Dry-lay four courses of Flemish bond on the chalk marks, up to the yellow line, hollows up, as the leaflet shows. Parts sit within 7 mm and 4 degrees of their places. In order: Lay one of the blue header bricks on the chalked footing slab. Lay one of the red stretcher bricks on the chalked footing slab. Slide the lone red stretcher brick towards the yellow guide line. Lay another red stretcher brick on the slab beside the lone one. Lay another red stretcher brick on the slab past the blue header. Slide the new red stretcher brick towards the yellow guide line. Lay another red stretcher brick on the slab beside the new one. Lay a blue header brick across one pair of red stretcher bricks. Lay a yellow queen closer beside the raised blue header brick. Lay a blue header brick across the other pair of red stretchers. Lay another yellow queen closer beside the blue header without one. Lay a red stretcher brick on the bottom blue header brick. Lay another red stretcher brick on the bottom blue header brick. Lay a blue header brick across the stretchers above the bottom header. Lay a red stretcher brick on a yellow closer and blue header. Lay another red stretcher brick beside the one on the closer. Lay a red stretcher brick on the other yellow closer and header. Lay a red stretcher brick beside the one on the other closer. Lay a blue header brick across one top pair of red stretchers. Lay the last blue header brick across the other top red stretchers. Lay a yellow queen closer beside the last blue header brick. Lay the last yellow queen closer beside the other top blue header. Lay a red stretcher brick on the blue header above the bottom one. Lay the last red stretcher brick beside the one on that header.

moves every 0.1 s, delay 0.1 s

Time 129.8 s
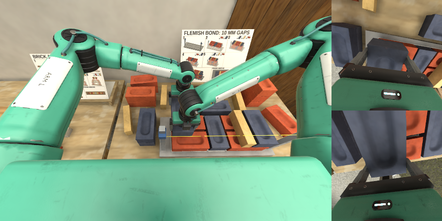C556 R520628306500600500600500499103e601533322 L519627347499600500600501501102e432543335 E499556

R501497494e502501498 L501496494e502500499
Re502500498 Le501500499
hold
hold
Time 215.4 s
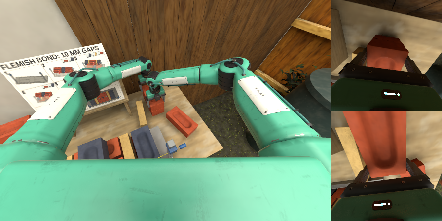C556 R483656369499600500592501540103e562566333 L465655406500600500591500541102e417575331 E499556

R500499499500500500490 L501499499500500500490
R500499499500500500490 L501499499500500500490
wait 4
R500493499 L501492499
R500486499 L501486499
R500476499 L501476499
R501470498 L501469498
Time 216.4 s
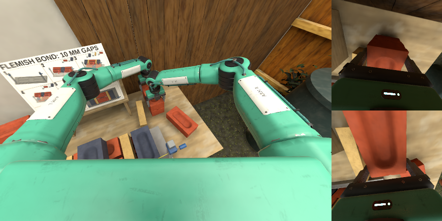C556 R483654368500600499592501540103e563563332 L465653406500600499591501541102e416573330 E499556

R501470497 L501469497
R501477498e500487501 L501477497
R500485499 L501484499
R500490499 L501490499
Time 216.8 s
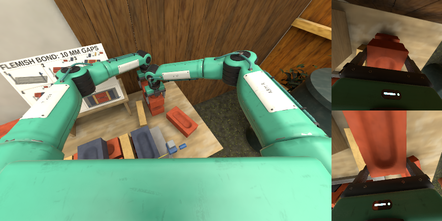C556 R483645368500600500592500540103e564559333 L465644406500600499591501541102e414570331 E499556

L501492498
hold
hold
hold
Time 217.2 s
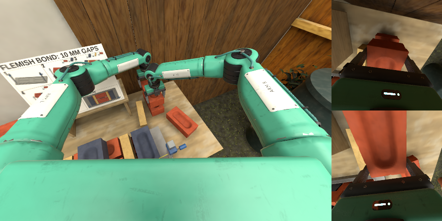C556 R483644368500600500592500540103e564558333 L465643406500600499591501541102e414569330 E499556

hold
hold
B497498500
B489493500
B478485500
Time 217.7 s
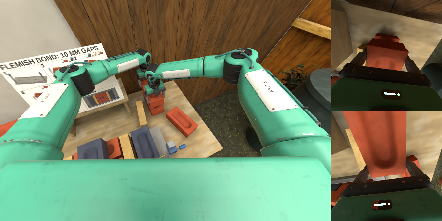C556 R484645368500600499592500540103e565558331 L466644405500600499591501541102e414569329 E499556

B467478499
B457471499
L503492496501500500500 B451467499
B447465500
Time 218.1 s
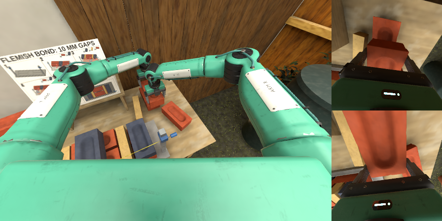C556 R484644368500600500592500540103e564557335 L466643405500600499591501541102e412569332 E499556

B447465500
B451467500
B458472499
B465477499
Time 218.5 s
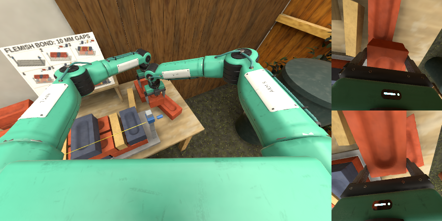C556 R483644369500600500592500540103e564558334 L465643406499600500591501541102e413570331 E499556

R499496500 B476484500
B488492500
hold
hold
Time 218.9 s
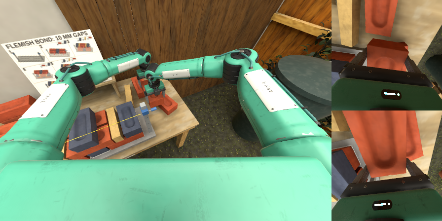C556 R483644369500600500592500540103e563558334 L465643407499600500591501541102e413570332 E499556

L500496498501500499500
L502493496
hold
hold
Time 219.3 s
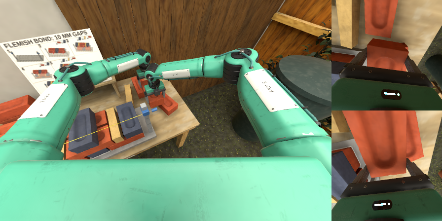C556 R483644368500600500592500540103e564558333 L466643406500600500591500541102e413569330 E499556

hold
hold
hold
hold
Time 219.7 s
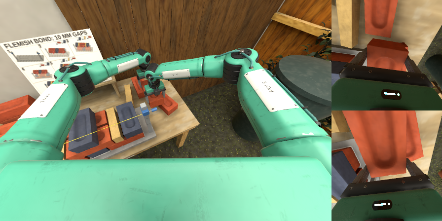C556 R483644368500600500592500540103e564558333 L466643406500600500591500541102e413569330 E499556

R499490495500497500500 L495489492501497500500
R497484492500493500500 L488484487500493500500
R493476488500488500500 L478476479500488500500
R490471485501484501500 L471471473500484499500
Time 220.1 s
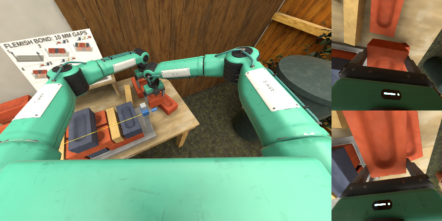C556 R482640366501600499588500548103e564555333 L460639402500600500587501549102e405567328 E499556

R488467483501481501500 L466467467500482499500
R487467483500481501500 L466467465500481499500e455486481
R486468484500481501500 L467468465500481499500e456484478
R485471484500480501500 L467470463500481499500e457486475
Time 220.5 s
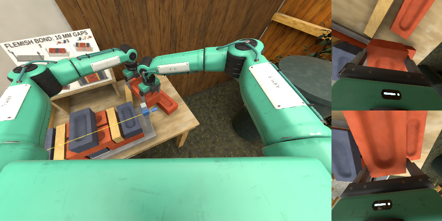C556 R477630361501600500573500568103e563551333 L448629391500600500572500569102e389563323 E499556

R483474483500480501500 L466474461500481499500e459491472
R481477482500480501500 L466476460500481499500e461491470
R479479482500481501500 L466479459500481499500e463491468
R479482482500481501500 L467481458500481499500e465493466
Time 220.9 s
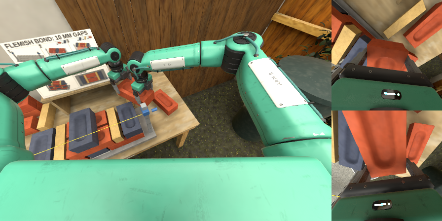C556 R468620354501600500548500588103e557545333 L431619373499600500546500589102e366556307 E499556

R479481483500480501500 L469480458500481499500
R479483483500480502500 L471482457500481499500
R479483482500480501500 L473482455500481499500
R480484481500481501500 L476483455500481499500
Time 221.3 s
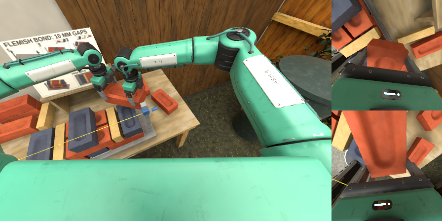C556 R460615349501600500524500597103e551543333 L419614358499600500522500597102e355554295 E499556

R483484480500481501500 L481484453500481499500e477494460
R487485479500480501500 L487485452500481499500
R491487478500480501500 L493486451500481499500
R494489478499481501500 L498488452500481499500
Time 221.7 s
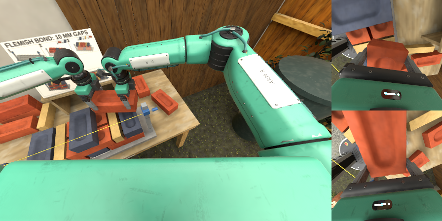C556 R453611341501600500495500600103e545541332 L411610339500600500494500600102e345553278 E499556

R497492480499481501500 L503491454500481499500
R500495481500482501500 L506495458500483499500
R502499484500486501500 L508499466500486499500
R502500488500489501500 L508500474500490499500
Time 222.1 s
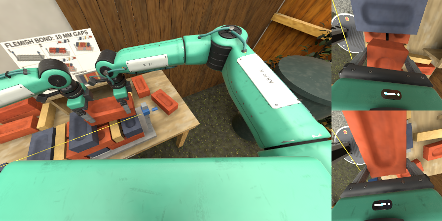C556 R451610334500600500469500595103e544541332 L412609321500600500468500595102e340553265 E499556

R502500493500493501500 L507500483500493500500
R502499495500496500500 L505499490500496500500
R502497497500498500500 L504498494
hold
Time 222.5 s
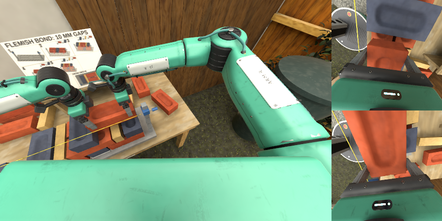C556 R452611331500600500460500592103e544542332 L413611315500600500459500591102e339553261 E499556

hold
hold
R501503499 L502503499
R501512498 L502512498
R501524497 L501524498e502502504
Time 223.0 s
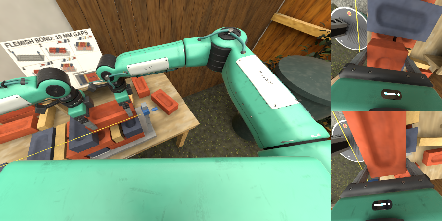C556 R452612331500600500460500592103e544543332 L413611315500600500459500591102e339554261 E499556

R501530497 L501530498500501501500
R502528496 L502528496
R503521492 L504521492
R505511485 L505512485
